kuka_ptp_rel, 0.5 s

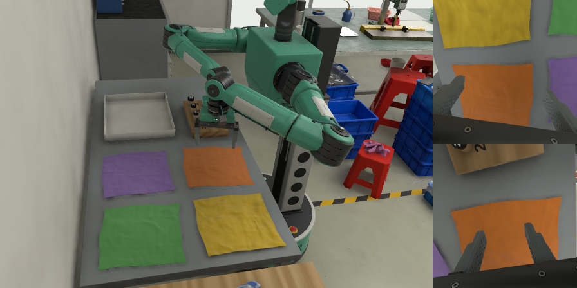R joints 97 -4 -92 106 -85 86 25, 363 153 128, 1 0 -100, -100 8 -1, 54. L joints 104 80 -87 123 -79 103 -64, 432 408 219, 0 1 -100, 95 -31 0, 110. Torso joints 560. Base. Camera 739 1407 938, -24 -79 -57, -97 25 6

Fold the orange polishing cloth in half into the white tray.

L: PTP_REL {A1 -2.65, A2 0.14, A3 0.20, A4 2.52, A5 -1.56, A6 -1.96, A7 37.84}
